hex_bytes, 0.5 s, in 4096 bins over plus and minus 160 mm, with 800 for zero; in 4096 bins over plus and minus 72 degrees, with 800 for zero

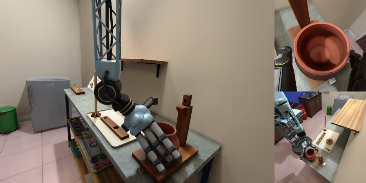R 108 289 424, 70 71 9, 13 -1 -99, 152, tips 0 -93 176, 30 121 160, 0 91 178, -30 123 158. Camera 377, 2 23 97, 100 -7 0

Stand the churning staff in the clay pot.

87D75A42C80080080011D80087F7F28007F480080076E7FF800800800
